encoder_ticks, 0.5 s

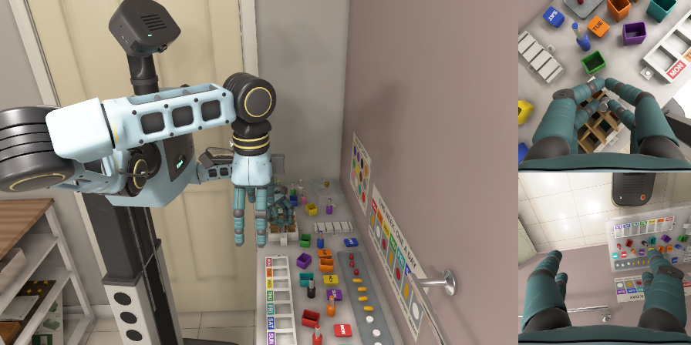R joints -3 122 23 118 -53 91 126, 364 -305 456, 0 0 -100, 0 100 0, 112, tips 19 -66 131, 19 66 131, -19 66 131, -19 -66 131. L joints -29 3 5 126 24 -70 47, 369 208 76, 46 -28 -84, -61 -79 -7, 0, tips 18 7 130, 19 -7 130, -19 -14 131, -19 11 131. Torso joints 865. Base. Camera 468 -841 831, -15 87 -46, 99 14 -5
2019,3434,2313,3390,1447,3081,3479,112,19,-66,131,19,66,131,-19,66,131,-19,-66,131,1715,2085,2109,3487,2319,1248,2580,0,18,7,130,19,-7,130,-19,-14,131,-19,11,131,865,0,0,2048

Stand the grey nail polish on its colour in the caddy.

2019,3434,2313,3390,1447,3081,3479,112,19,-66,131,19,66,131,-19,66,131,-19,-66,131,1715,2085,2108,3488,2318,1247,2581,28,18,22,131,19,-23,131,-19,-22,131,-19,23,131,865,0,0,2048
